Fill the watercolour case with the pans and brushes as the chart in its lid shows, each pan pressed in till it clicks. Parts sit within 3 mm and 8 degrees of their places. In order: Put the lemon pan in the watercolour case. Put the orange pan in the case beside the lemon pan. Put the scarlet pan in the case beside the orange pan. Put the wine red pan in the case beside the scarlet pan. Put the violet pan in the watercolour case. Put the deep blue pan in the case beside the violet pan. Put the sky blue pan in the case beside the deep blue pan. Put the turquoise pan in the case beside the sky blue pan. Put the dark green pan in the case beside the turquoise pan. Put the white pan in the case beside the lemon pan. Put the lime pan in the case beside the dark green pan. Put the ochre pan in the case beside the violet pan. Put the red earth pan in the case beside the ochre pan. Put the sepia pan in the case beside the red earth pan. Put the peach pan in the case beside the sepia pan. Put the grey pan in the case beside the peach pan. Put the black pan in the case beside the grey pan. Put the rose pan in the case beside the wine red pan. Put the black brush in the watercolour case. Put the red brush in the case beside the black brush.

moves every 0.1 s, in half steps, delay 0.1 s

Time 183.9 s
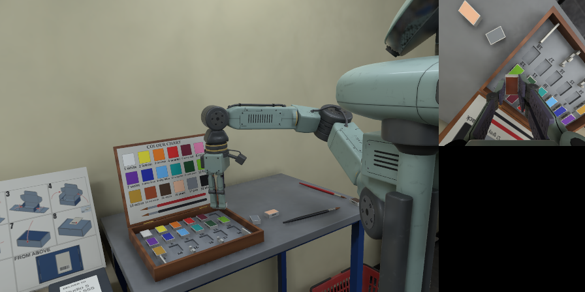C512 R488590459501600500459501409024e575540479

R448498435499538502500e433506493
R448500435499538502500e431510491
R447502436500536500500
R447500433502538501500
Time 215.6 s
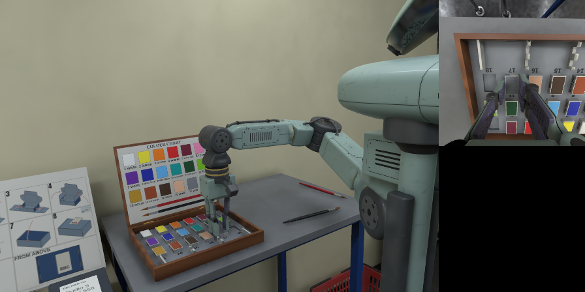C512 R492601444500600500413500450024e574548481

R500496500
hold
hold
R498496499501500498510
R498496499501500498506
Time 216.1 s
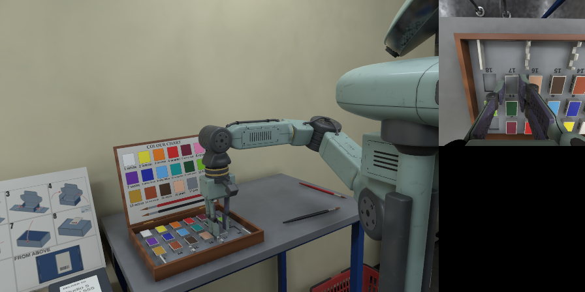C512 R492601444500600500413500450024e574547481

hold
hold
R502494501
R502480501
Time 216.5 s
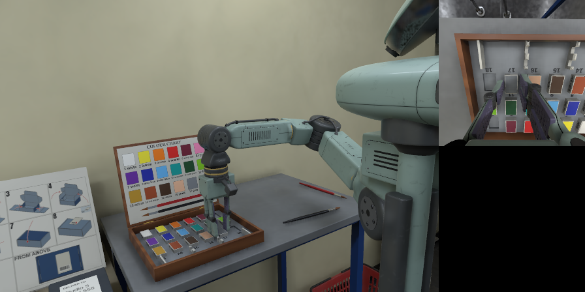C512 R491601444500600501413500450030e573547481

R499460504497494503500
R495440512496484507500
R493432523497476510500e517492499
R491436529495470512500e517500501
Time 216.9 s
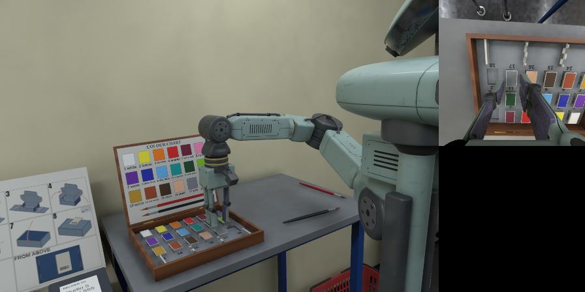C512 R491591445497600499417496444030e576545481

R490446533494466513500e519512506
R489454535495464515500
R487458536497466516500
R487458534499466517500
